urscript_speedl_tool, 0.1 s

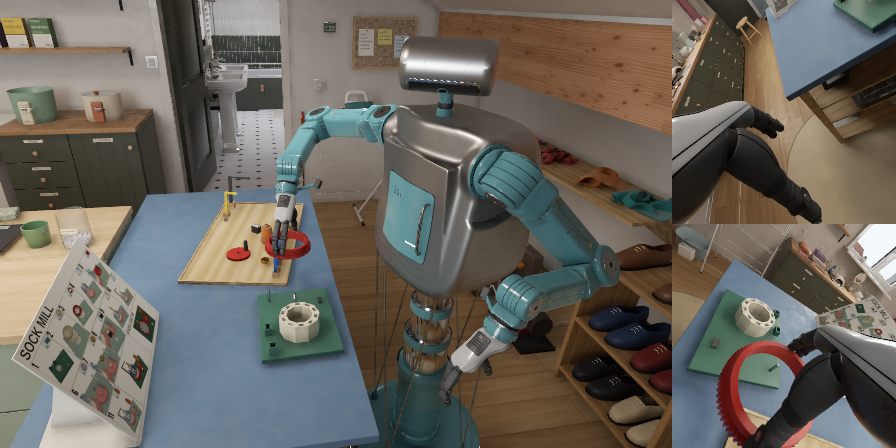R -133 631 1126, 3 100 0, -24 0 -97, 96, tips 15 -20 119, 22 111 121, 4 111 122. L 281 704 661, 12 99 9, 88 -14 46, 96, tips 15 12 123, 21 -106 124, 4 -106 125. Base. Camera 794, 1 45 89, 100 -1 0

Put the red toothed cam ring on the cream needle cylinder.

speedl(in_tool([0.077, 0.260, 0.037, 0.06, 0.03, -1.29]), a=5) # right
rq_move(0) # right
set_thumb([0.000, 0.000, 0.000]) # right
set_index([0.000, 0.000, 0.000]) # right
set_middle([0.000, 0.000, 0.000]) # right
speedl(in_tool([0.000, 0.000, 0.000, 0.00, 0.00, 0.00]), a=5) # left
rq_move(0) # left
set_thumb([0.000, 0.000, 0.000]) # left
set_index([0.000, 0.000, 0.000]) # left
set_middle([0.000, 0.000, 0.000]) # left
set_base([0.000, 0.000, 0.00])
